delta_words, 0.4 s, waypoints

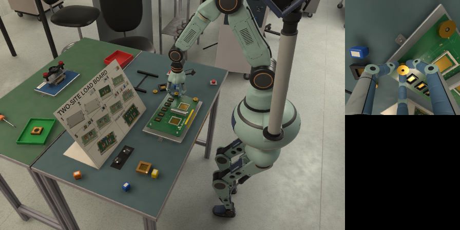R 29 940 1171, 0 100 0, -18 0 -98, 19, tips 0 -17 145, 17 7 146, -15 9 146. Base. Camera 987, 0 68 73, 100 -1 0

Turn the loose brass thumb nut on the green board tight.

R left 1 up 1 cw 54 close 15t500519489i473488483m526484482
